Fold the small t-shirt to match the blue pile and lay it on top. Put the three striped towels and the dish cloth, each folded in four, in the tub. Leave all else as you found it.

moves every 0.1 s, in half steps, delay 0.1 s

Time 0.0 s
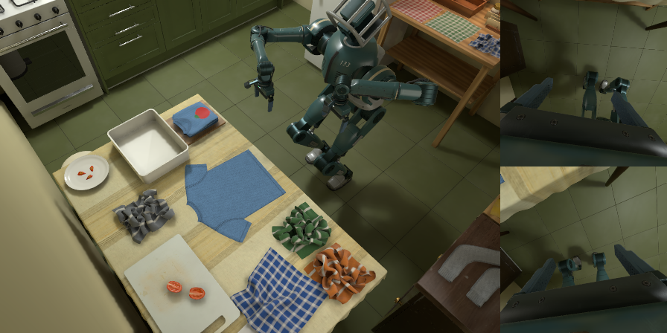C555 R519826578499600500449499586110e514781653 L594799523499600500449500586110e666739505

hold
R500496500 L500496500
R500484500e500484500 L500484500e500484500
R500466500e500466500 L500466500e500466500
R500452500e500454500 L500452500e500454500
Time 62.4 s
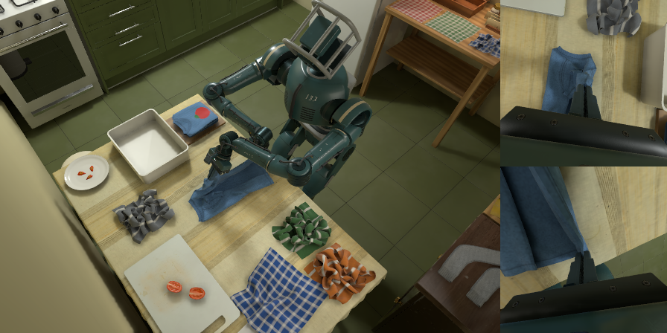C555 R508843506485597521446474580003e463781547 L459819463459589479446495584003e545766434

R493502514 L475504539497502503500
R493502511 L478508536e476500530
R494504508 L480510532e479498528
R495504507 L483510527
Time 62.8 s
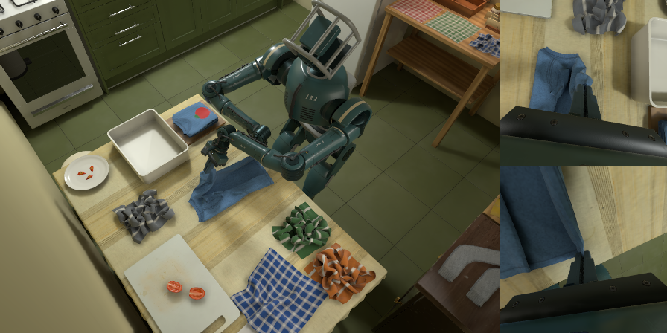C555 R506843509486597521446474580003e461781550 L454819473455587478449496586003e539767440

R495502507 L488510520
R497500505 L493508514
L495506507
R500502500
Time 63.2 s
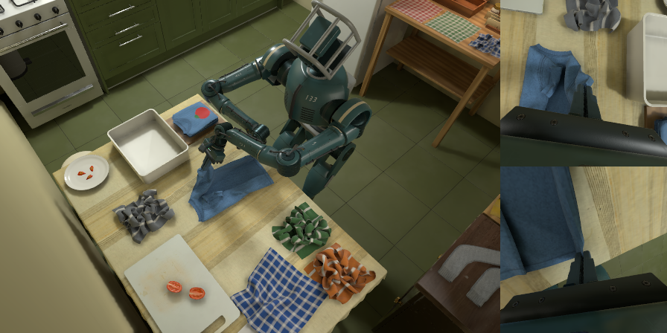C555 R505844510486597521446474580003e461781552 L452821477455587478449496586003e536767445

hold
hold
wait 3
R498500501 L494502508500504500500
R497502505 L486506517500510500500
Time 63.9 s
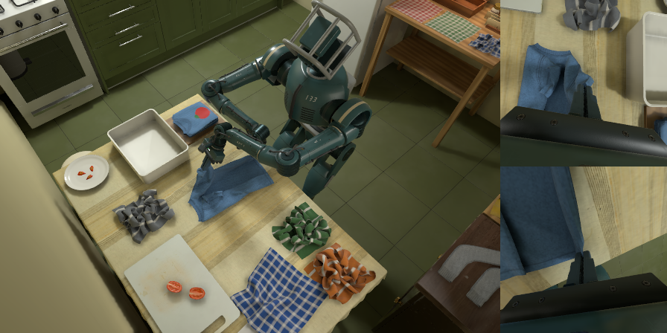C555 R505844510486597521446474580003e461782552 L451821478455587478449496586003e536767445

R495502507 L479510525500514500500
R495504509 L475514529498516501500
R495504509 L473516530497518500500
R493504511497500497500 L475518529499520498500
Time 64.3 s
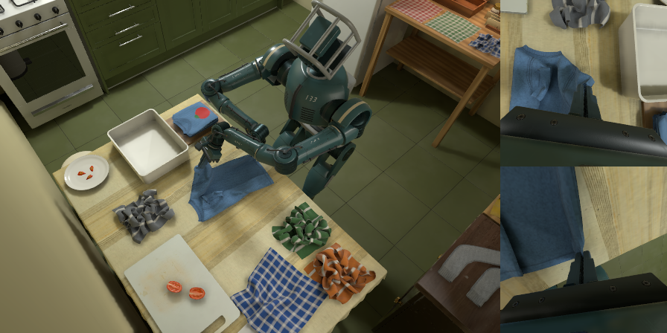C555 R504844512485597521446474580003e460782553 L447823482453587482457496590003e534769449

R494504508489500493500 L476520528500518500500
R495506507483500488500 L478522526500516500500
R497506505479500487500 L481524524498514501500
R497506505477500485500 L484526521498514501500
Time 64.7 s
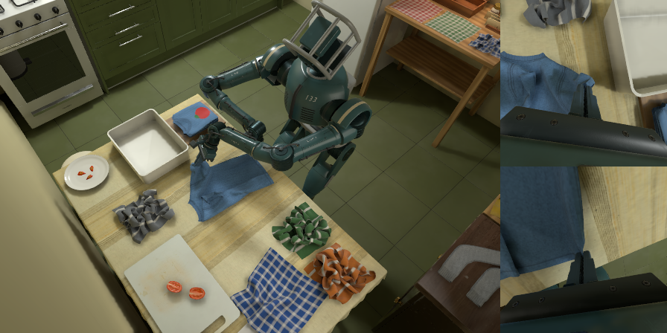C555 R503845514490598514445482582003e458782561 L442827488452587487469497595003e531772455

R497506505480500485500e493496560 L486524517500514500500
R497504505484500487500 L489520515499512498500
R498502504488500492500 L492516509499508498500
R498502501491500495500 L494512508500506500500
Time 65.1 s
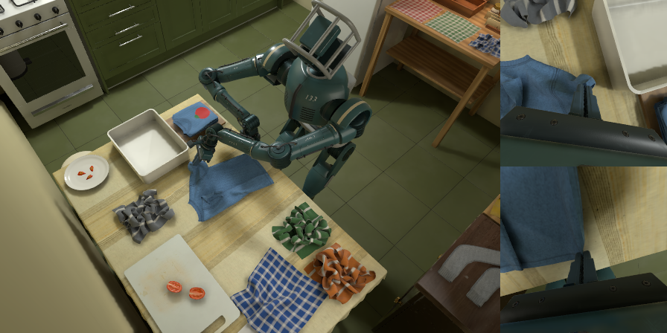C555 R502846515500600500444500583003e456782573 L439832492451587491478498598003e530775459

R500502500495500497500 L497506505
hold
R500500500 L500500500
hold
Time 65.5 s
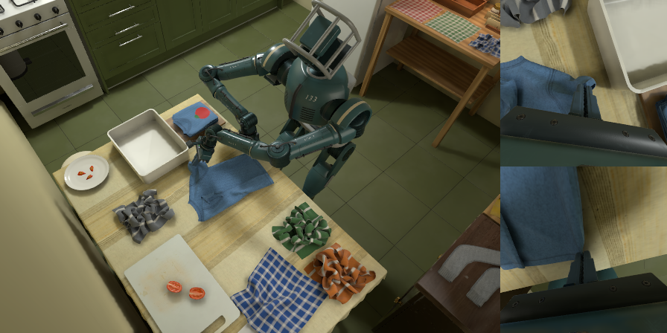C555 R502847515503600496444505583003e456782577 L438834493451587492481498598003e530776460

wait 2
R502496499501500502500 L505490493500498500500
R502492496504500502500 L508480485500494500500
R503490495505500503500 L513470479503490500500
R503488495505500503500 L516466476503486500500e510476471
R505488493507500505500 L518464472503486500500e508470470
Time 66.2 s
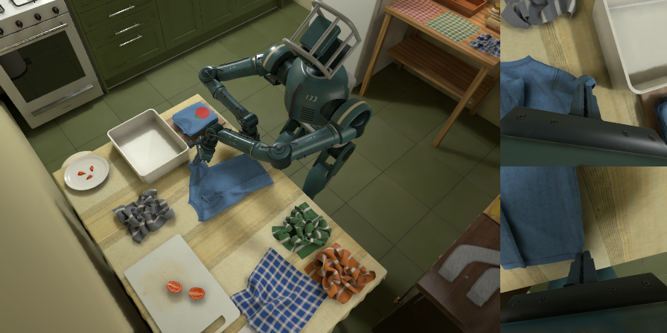C555 R502845514501600498444502583003e456782575 L440830491451587491477497597003e531774457

R506490492507500505500 L520466471503486500500e511480470
R507492489507500505500 L522470466502486499500e516486469
R507492489507500505500 L523472465502486499500e514482470
R508494491507500505500 L523474465503486500500
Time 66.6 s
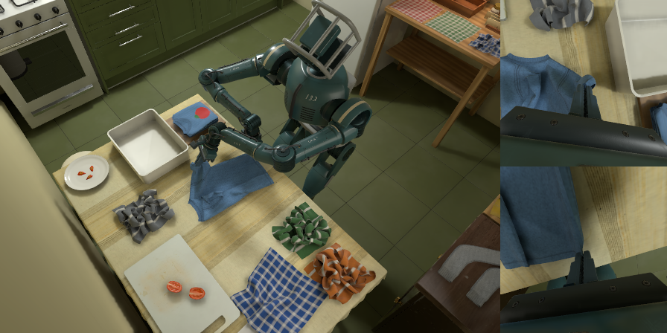C555 R503843513498600502444497583003e457780568 L443824485452587488468496595003e533769450

R507494489505500503500 L525478464503486500500
R507494489507500505500 L525484461503486500500
R508496488507500505500 L526492460503486500500
R510500487508500504500 L527500457503486500500
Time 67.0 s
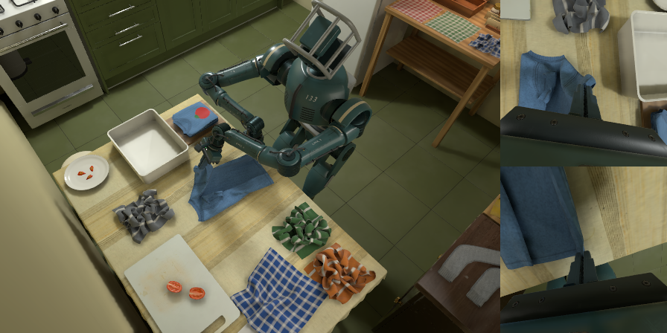C555 R505842510495600507444491583003e458780562 L449818476453587484457494590003e537767443

R510504487508500504500 L527506457502484499500
R508504488508500506500 L525510458502482499500
R508504488508500506500 L526512460503482500500
R508506488508500506500 L523520462503484500500e521504478
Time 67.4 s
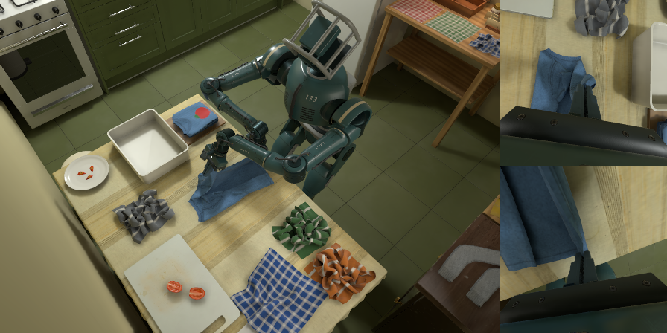C555 R507842508492599513445485582003e460781554 L454819468455587481448493585003e542767437

R508510488508500506500 L519530466503484500500
R505510491508500506500 L515536472503482500500
R505510493507500505500 L514540473503482500500
R505510493504500502500 L511542475501482502500
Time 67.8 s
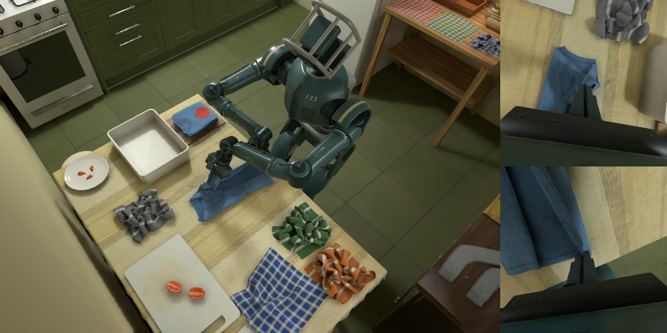C555 R509844505486597519446476581003e463782547 L459825460458588477437490577003e546770433

R503510495 L508544478503482500500
R503510495 L507544481503482500500
R503512495 L506544482503484500500
R503510495 L504540483
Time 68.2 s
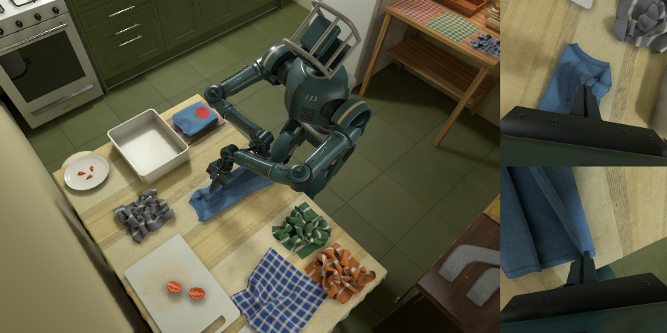C555 R509846504486597521446474580003e464783545 L461834455461588473427488567003e547775433

R503510497 L504534489e503512500
R502508499 L502524490e500504500
R502506499 L502518493
hold
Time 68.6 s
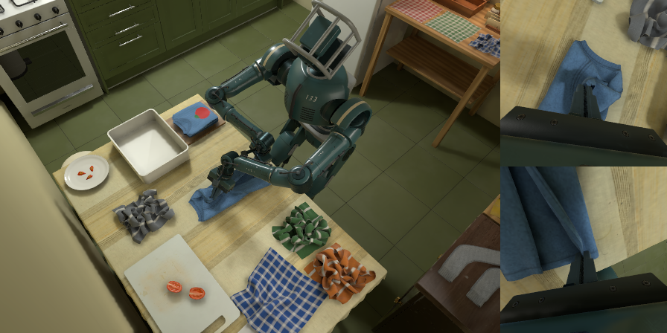C555 R510848503486597521446474580003e465784544 L461841452462588472425488565003e548778433

hold
hold
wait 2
R500500497501500502515 L500504500500498500519
R502500496 L500506500
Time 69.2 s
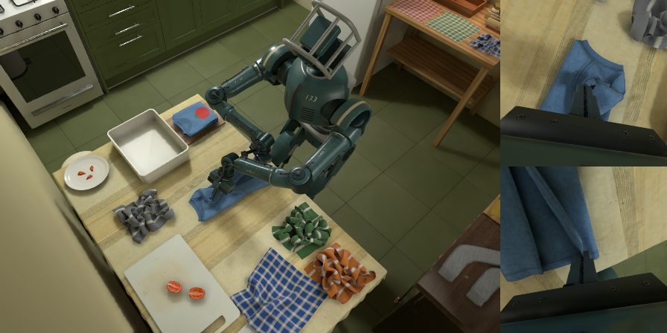C555 R510849503486597521446475580003e465784544 L461843451462588473425488565003e548779433

L501506502500500500500
R500498500 L501500502
R500492500 L501492504
R502484499 L502482506
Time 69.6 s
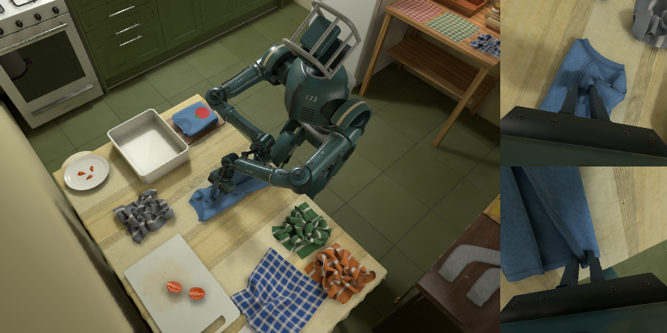C555 R510848503485596522446474580018e466784543 L462843452462588472424488564022e548779433

R503476497 L504472507
R503470497 L505466509
R502464496e495474494 L506460511
R502460496e494460489 L507454512
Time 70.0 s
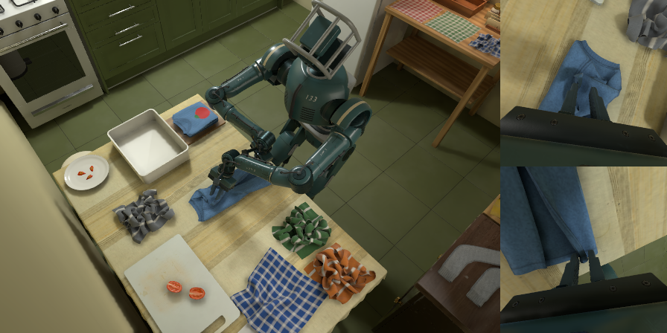C555 R511845502485597522446474580018e465782542 L462839453462588472424488564022e548777432

R503460497e494454489 L505448509
R502466499e495462494 L502448506
R500470500 L500452503
R500476500 L500462500
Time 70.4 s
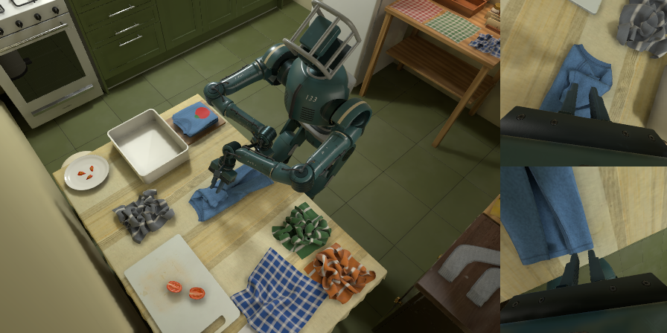C555 R511836502485597521446474580018e464774540 L464827455462588472425488565022e548772431

R500486500 L500480500
hold
hold
hold
R494498505499492498524 L515500496499508498520
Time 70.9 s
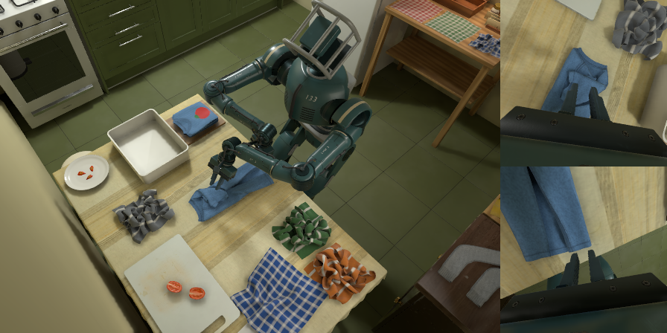C555 R511832502485597521446474580018e464772540 L464822455462588472425488565022e548769431

R488496510496484498500 L534500490497518497500
R486494514496478498500 L550500485497528497500
R484494516495474497500 L557502484496534495500e555486457
R483494517493470498500 L558502485496536495500
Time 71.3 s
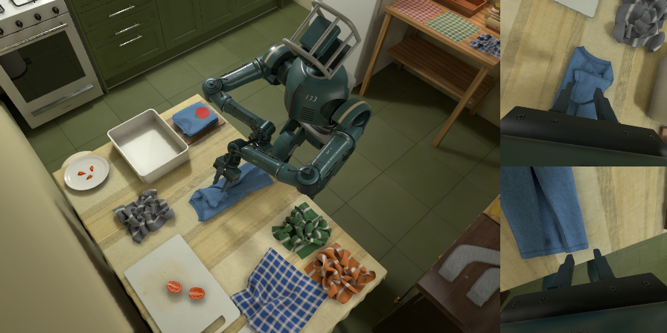C555 R509831503484597518438476575041e462771543 L470822454460588475433490573042e554769425

R483494517493470498500 L557502487495536494500
R486494514494470499500 L556502490495536494500
R486496512494470499500 L555502494496536495500
R486498512493470498500 L551502496496536495500
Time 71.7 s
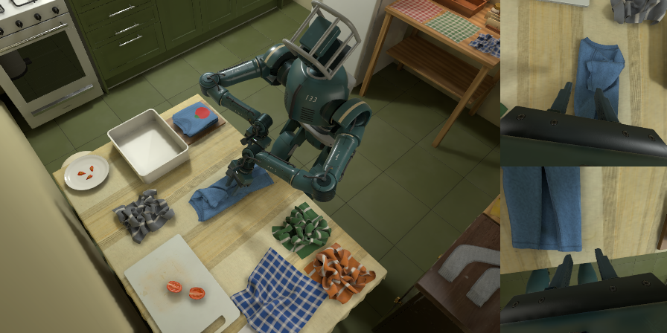C555 R506830507483598510423480560042e459769551 L482823451457589483455496589042e567767417

R489498512495470497500 L551504499495536494500
R492498509495470497500 L547504503496536493500
R494500505493470498500e493488526 L545502507498536494500
R495500504493470498500 L541502512496536495500
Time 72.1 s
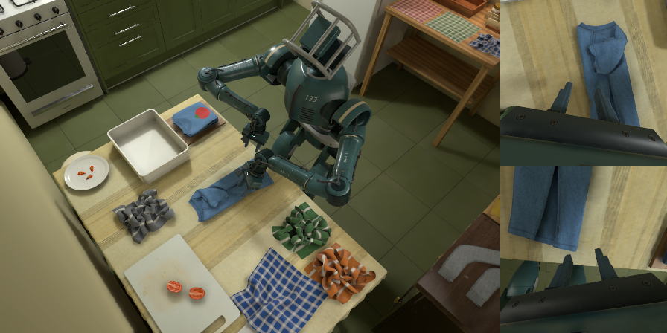C555 R504830509483599501411484542042e457768558 L493823450457590491480500598042e578766413

R498500501493470498500 L540504516496536495500
R500500500496470498500 L537504519495536494500
R502500499494470499500 L535504520495536494500
R503502497493470498500 L535504526496536495500
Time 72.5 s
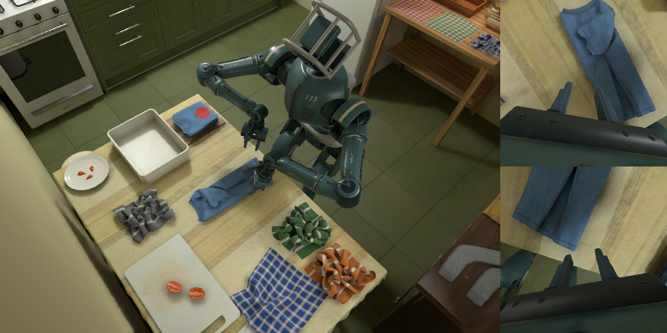C555 R503830510485599493403487522042e455767563 L501824453459591499507504600042e585765411

R503502497493470498500 L533504530496536495500e513492497
R506502498495470497500 L532506533496536495500e509490498
R507504496495470497500 L531510531495536494500
R507506496493472498500 L531512534495536494500
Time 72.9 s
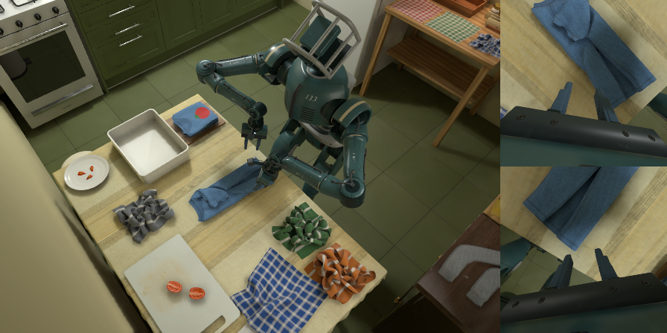C555 R504830509489598485401489500042e455766567 L509825460462592506533508594042e588763410

R507508496493470498500 L529512535496536495500
R509508495493470498500 L529514535496536495500
R509508495493470498500 L527516535496536495500
R509510495495470497500 L524518535495538494500
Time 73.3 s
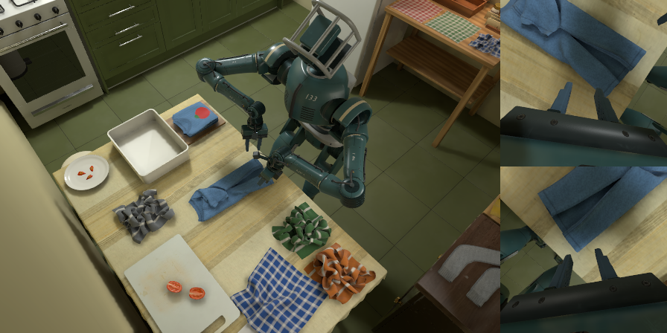C555 R505831508494598479403490479042e454767571 L515828467468594512557510582042e588764410

R508512494495470497500 L523520533495536494500
R508516491493470498500 L523522533496536495500
R509518492493474498500 L520526533496534495500
R509530490496482498500 L516538531497524497500e472512507
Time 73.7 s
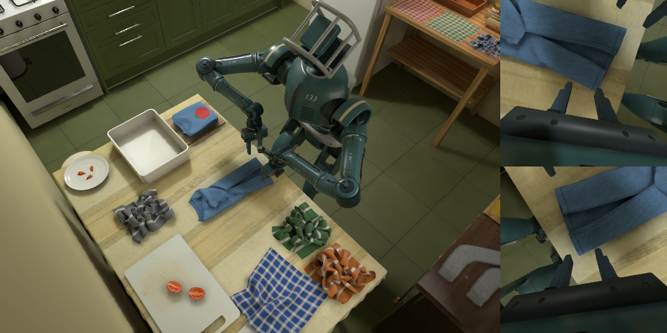C555 R507834507501597475409490460042e454769573 L519831473474595515575510565042e584765411

R508542488 L510546525
R508544488500498500500e503520479 L505542519500502500500
R505532491e503512485 L502532512
R502518496e502512496 L502520506
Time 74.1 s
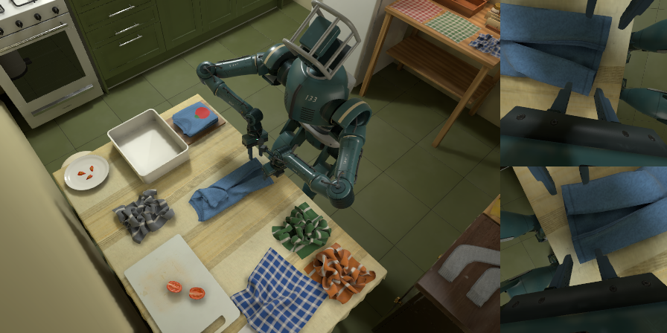C555 R509842504504596473414490451042e455773571 L522840480478596517584510554042e579769413

Re500504500
R500500500
hold
hold
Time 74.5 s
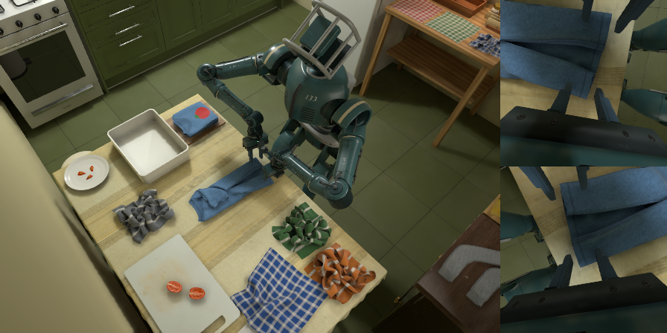C555 R509844504504596473414490451042e455774570 L523843480478596517584510554042e579771413

R498506501 L499506498
R497514500 L499514498
R497522500 L500522500
R498526501 L500524500
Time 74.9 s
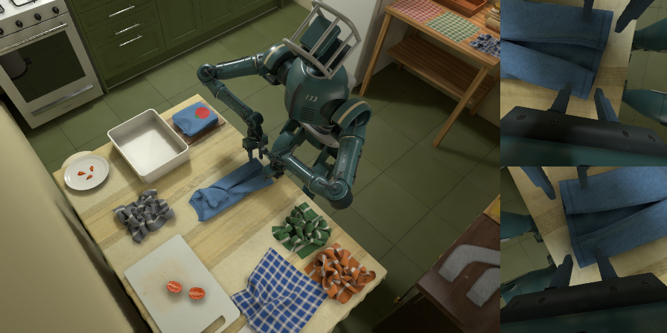C555 R509846504504596473414490451042e455775571 L523845480478596517584510554042e579772413

R497524500 L500524500
R497520500 L499520498
R497516500 L497514500
R498512501 L498510501
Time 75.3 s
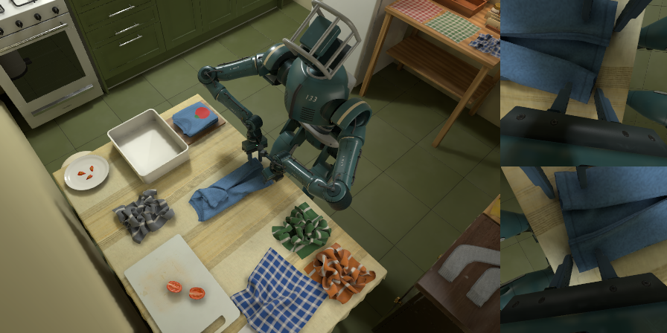C555 R509850504504596473414490451042e456778571 L522849480478596517584510554042e579774414

L500508500
L500508500500500500500
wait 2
R496508498500500500494 L496508498500500500494
R492508496 L492510496
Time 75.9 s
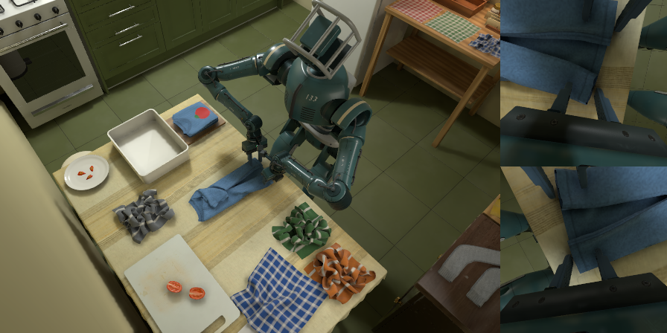C555 R509851504505596472414490451042e456778571 L522850480478596517584510554042e578775414

R485508492500500503494 L486510493498500501494
R483508488 L485510492
R484510490500502503494 L485510492500498503494
R481510490 L485510492500498503500
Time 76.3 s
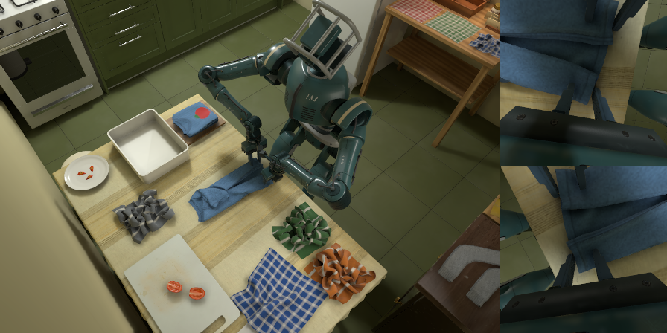C555 R508851504506596473414491450034e456778571 L522850480479596517584509553033e578775414

R486510493498502501494 L489512493500500500494
L492512494500500500500
R495510497500500500494 L497510497500500500494
hold
